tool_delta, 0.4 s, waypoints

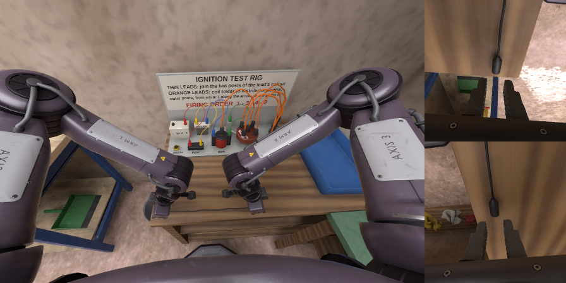R 185 586 192, 41 91 2, -5 0 100, 22. L -209 582 173, -43 90 -2, 5 0 -100, 22. Base. Head -3 48. Camera 643, 0 75 67, 100 0 0

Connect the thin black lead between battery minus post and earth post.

R517499541500499499500 L517501545500500502500 B500500500
